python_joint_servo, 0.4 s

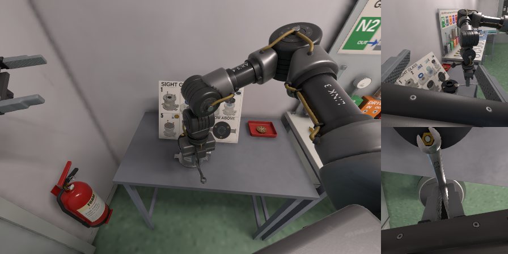R joints 106 23 -113 120 -68 5 8, 446 -166 140, 0 0 -100, -6 -100 0, 12. L joints 65 41 -23 92 -63 41 -131, 554 181 476, 0 -100 4, -94 -1 -34, 110. Torso joints 756. Base. Camera 128 -28 638, 69 -25 -68, -34 -94 0
right.servo_j([1.850, 0.406, -1.978, 2.089, -1.195, 0.079, 0.136])
right.gripper.move(0.012)
left.servo_j([1.129, 0.723, -0.399, 1.613, -1.093, 0.719, -2.284])
left.gripper.move(0.110)
torso.move(0.756)
base.move(0.000, 0.000, 0.000)

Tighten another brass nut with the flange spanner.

right.servo_j([1.824, 0.345, -1.940, 2.033, -1.218, 0.090, 0.496])
right.gripper.move(0.000)
left.servo_j([1.129, 0.722, -0.401, 1.611, -1.094, 0.721, -2.286])
